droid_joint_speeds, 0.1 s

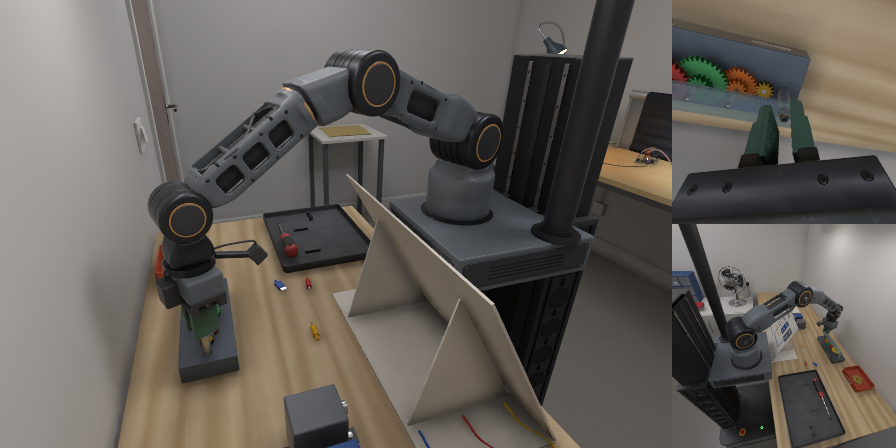R joints -18 59 63 0 59 -6, 622 185 97, -1 0 -100, -41 91 0, 16. Torso joints 587. Base. Camera 566 717 498, -26 -86 -43, -96 29 -1

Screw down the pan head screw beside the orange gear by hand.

[-0.01, 0.00, 0.00, -0.04, 0.01, -2.22, 0.83, 0.000, 0.000, 0.000, 0.00]
